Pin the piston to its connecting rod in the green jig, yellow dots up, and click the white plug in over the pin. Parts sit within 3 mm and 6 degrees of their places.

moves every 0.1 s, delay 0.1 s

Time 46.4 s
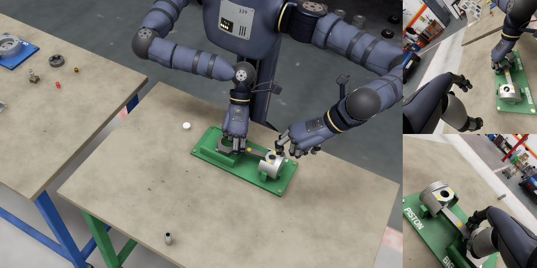C552 R532757444504600503480503402023t519537621i524574626m506575625r490543556l478542551e459704498 L563715406500600501600500499066t515494624i523412625m506413626r490460566l479461559e640691455

R501503504t500512495i499489498m500490497
Rt500499500i500499500m500499500
Rt500498500i500501500m500501500
Rt500497501i500502500m500502500
Rt500495501i500503500m500503500
Rt499486502i500504500m500504500r500499502l500499501
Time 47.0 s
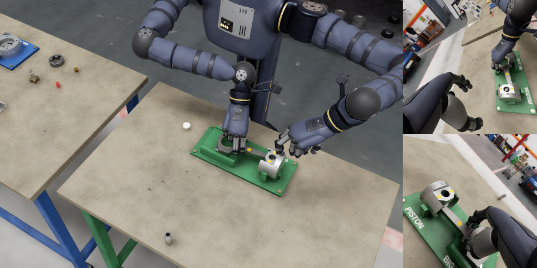C552 R532757444504600502481503402027t519536621i524577626m506579625r490543556l478542551e459704498 L563715406500600501600500499066t515494624i523412625m506413626r490460566l479461559e640691455

Rt498484502i500503499m500504499r500497503l501497503
Rt497487502m500503500r500499505l500499504
R501500500500501500500t498493501i500500499m501500500r500499504l500499503
R503500498500503501500t498496501i500497500m500497500l501499506
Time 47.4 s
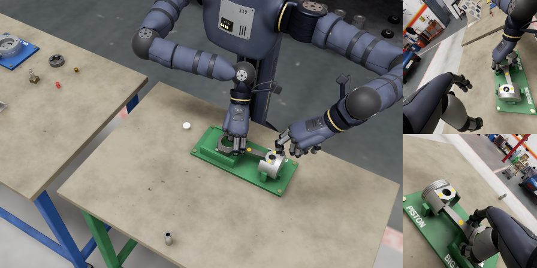C552 R532757445504600502481503402047t517520623i524581625m506583625r490541559l478540553e459704498 L563715406500600501600500499066t515494624i523412625m506413626r490460566l479461559e640691455

R506500495499506501500i500496500m500494500r500500502
R509499493499510501500r500500502
R510500493499511502500r500500502
R509502494499509502500r500500502
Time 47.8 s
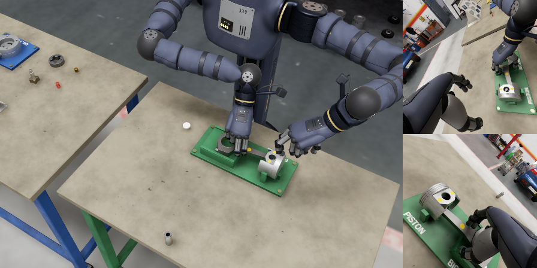C552 R535757442502600501469502405047t515516624i524578625m506578625r490541563l479539559e467704496 L563715406500600501600500499066t515494624i523412625m506413626r490460566l479461559e640691455

R507503495499508502500r500500502
R505502496499506501500r500500502
R504501498499503501500
R501501499
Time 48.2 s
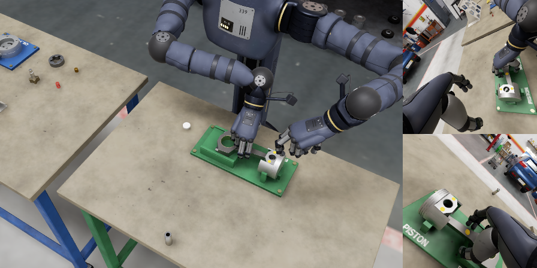C552 R538759440500600500460500408046t515516624i524577625m506578625r490541565l479539559e473704494 L563715406500600501600500499066t515494624i523412625m506413626r490460566l479461559e640691455

hold
hold
Rt500505500i500496500m500495500
hold
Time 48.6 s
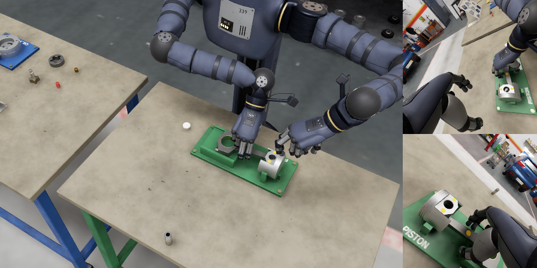C552 R538759440499600500459500409046t515516624i524577625m506578625r490541566l479539559e474704494 L563715406500600501600500499066t515494624i523412625m506413626r490460566l479461559e640691455

Rt500505500i500496500m500495500
Rt500504500i500496500m500495500
Rt500504500i500496500m500495500
Rt500504500i500496500m500495500
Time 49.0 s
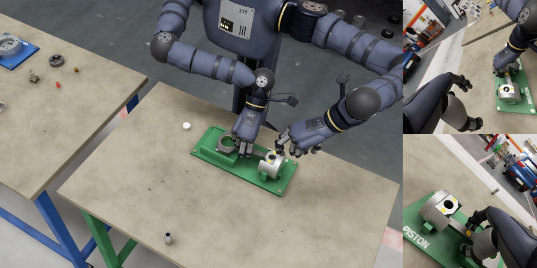C552 R538759440499600500459499409034t515522625i524572625m506571625r490541566l479539559e474704494 L563715406500600501600500499066t515494624i523412625m506413626r490460566l479461559e640691455

Rt500504500i500496500m500495500
Rt500505500i500496500m500499500
Rt500505500i500496501m500501500
Rt500505500i500496501m500501500
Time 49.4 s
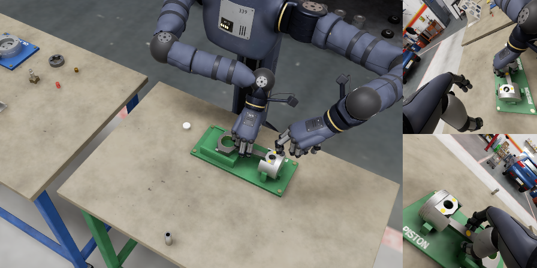C552 R538759440499600500459499409025t515528625i524567625m506568626r490541566l479539559e473704494 L563715406500600501600500499066t515494624i523412625m506413626r490460566l479461559e640691455

Rt500505500i500501500
Rt500505500
Rt500505500
Rt500505500
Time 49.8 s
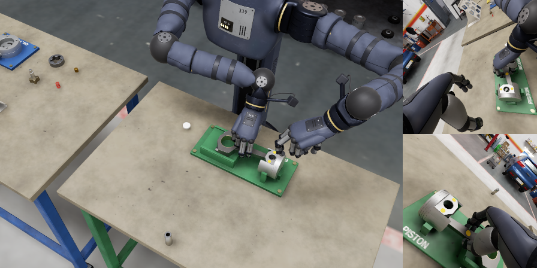C552 R538759440499600500459500409020t515533625i524568626m506569626r490541566l479539559e473704494 L563715406500600501600500499066t515494624i523412625m506413626r490460566l479461559e640691455

Rt500503499i499497500m500497499
Rt501510496i499493498m500493497r500500498l500501499
Rt502517493i499489497m500489496r500500497l500500497
Rt502520492i499489497m499489496l501500497
Rr500500497l501500497
Rr500500497
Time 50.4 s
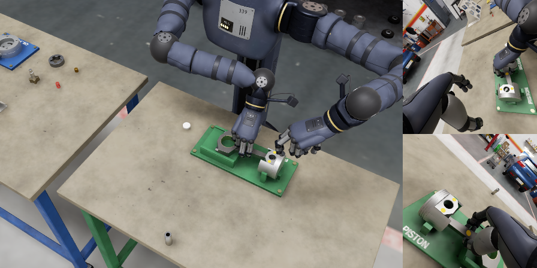C552 R538759440499600500459500409016t515536624i524566625m506567625r490541562l479539556e474704494 L563715406500600501600500499066t515494624i523412625m506413626r490460566l479461559e640691455

Rl500500498
Rr500500497l500500498
hold
R500499500500501500500r500501497l500501498
R501499498500503500500
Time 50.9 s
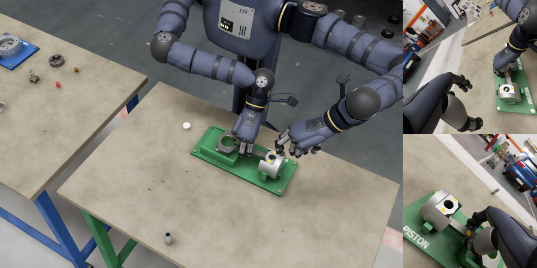C552 R538759440499600500459500409016t515536624i524566625m506567625r490540559l479539554e474704494 L563715406500600501600500499066t515494624i523412625m506413626r490460566l479461559e640691455

R502499497500504500500
R502499495500505500500m500491497r500501499l500501499
R502499496500505500500
R502499497500503500500
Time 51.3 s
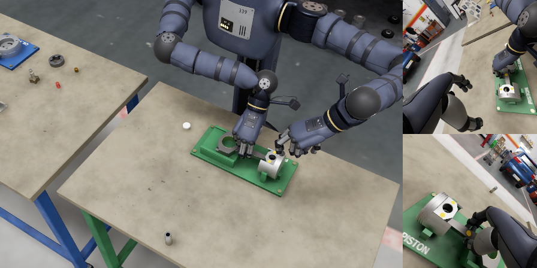C552 R538759438499600500453500412016t515536624i524566625m506567625r490542557l478541552e476704494 L563715406500600501600500499066t515494624i523412625m506413626r490460566l479461559e640691455

Rr499501499l500501499
hold
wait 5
R501499499500501500500
R501499499500502500500
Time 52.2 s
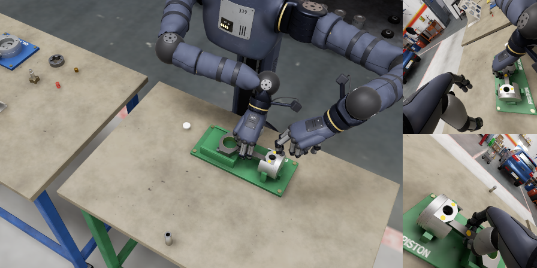C552 R539759438499600500452500412016t515536624i524566625m506567625r490543556l478542551e478704494 L563715406500600501600500499066t515494624i523412625m506413626r490460566l479461559e640691455

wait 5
Rt502515495i499493498m500493498
Rt501505498i500498499m500498499
Rt500499500i500501500m500501500
Rt500498500i500502500m500502500
Rt500497500i500503500m500503500
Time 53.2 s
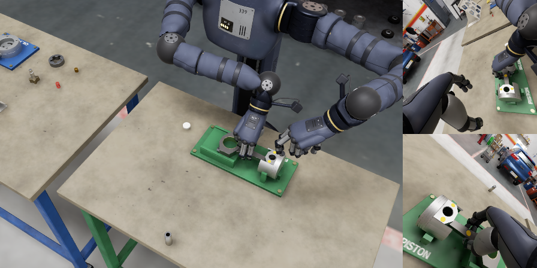C552 R539759437499600500450500413019t515534624i524567625m506568625r490543556l478542551e478704494 L563715406500600501600500499066t515494624i523412625m506413626r490460566l479461559e640691455

Rt500496500i500504500m500504500
Rt500486500i500509500m500509500r500500503l501498504
Ri500506500m500506500r500499504l500499503
Rt500490500i500503500m500502500r500498507l501498506
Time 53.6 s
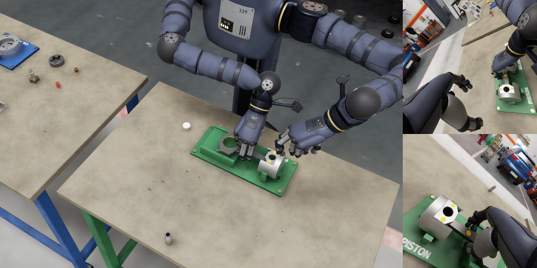C552 R539759437499600500450500413034t515525624i524574625m506575625r490542558l478541553e478704494 L563715406500600501600500499066t515494624i523412625m506413626r490460566l479461559e640691455

Rr500499504l500499503
Rr500501503l500500503
Rr500500502l500500502
Rr500500502l501499502
Rl501499502
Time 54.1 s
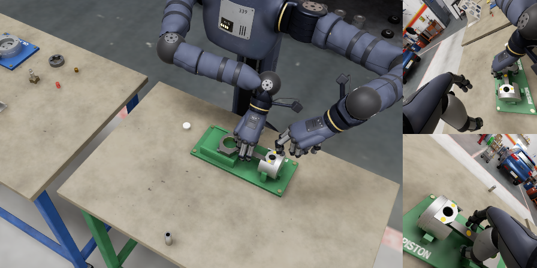C552 R539759437499600500450500413042t515519624i524575625m506575625r490541565l479539559e478704494 L563715406500600501600500499066t515494624i523412625m506413626r490460566l479461559e640691455

Rr500499501
Rr500499501
hold
Rr500500501
R499500500
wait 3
R500493501 L495502498500498500500t500491500i500509500m500508500
R499485501e498497500 L488505495500496500500t500488500i500512500m500512500
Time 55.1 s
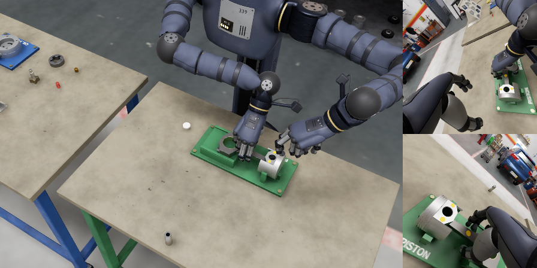C552 R539759437499600500450500413042t515519624i524575625m506575625r490540566l479539560e478704494 L563715406500600501600500499066t515494624i523412625m506413626r490460566l479461559e640691455

R494479503 L479509491500493500500t500488500i500512500m500512500
R488477505 L472512487500490500500t500496500i500502500m500502499
R477477510 L464515485500488500500t501484497i500507499m500507498r500499498l500499498
R467478516e463481507 L459516483499487500500t500501500i500501500m500501500r500499500l501500500
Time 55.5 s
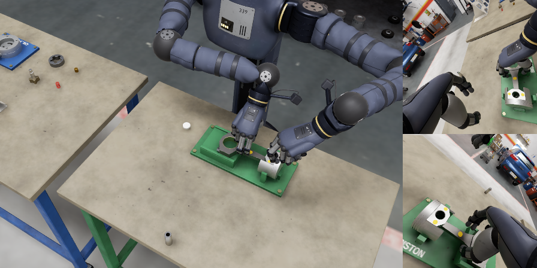C552 R536750439499600500450500413042t515519624i524575625m506575625r490540566l479539560e475701494 L555719402500600501600500509042t515482624i523425625m506424625r490460566l479461559e636691451

R459479520e458475511 L457518481499486500500t501489498i500508499m500508499r500500499l500500499
R456479521 L457518481499485500500t499505501i500499500m500499501r500500501l500500501
R455480522 L457517481499485500500l500500501e470496483
R455480522 L457518481499485501500i500497501m500497501r500500501
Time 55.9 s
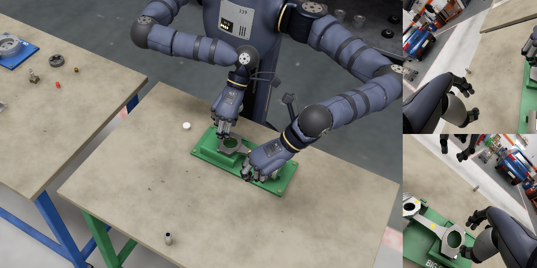C552 R520741447499600499450499413042t515519624i524575625m506575625r490540566l479539560e457692499 L536727394501600501595499530029t516474623i523430625m506430624r490460565l479461559e624691443

R455480521 L457518481499485501500
R455480521e457485530 L457519481500485500500
R455479521e460479534 L457518480499485500500
R456480521e463482536 L457518481499485500500
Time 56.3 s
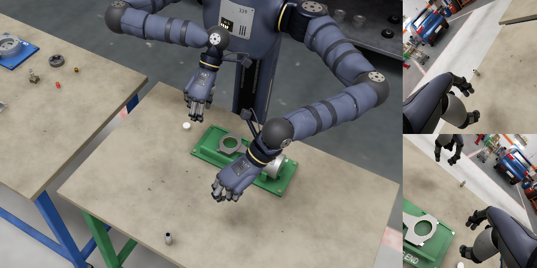C552 R497731458500600499450499413042t515519624i524575625m506575625r490540566l479539560e434684515 L515736385500600501585499553038t515480624i523427626m506427625r490460566l479461560e603691434

R462482519 L457518481499485500500
R468485516 L458518480499485500500
R477490511 L458518480499485500500
R486494506500500499500 L459518481499485500500
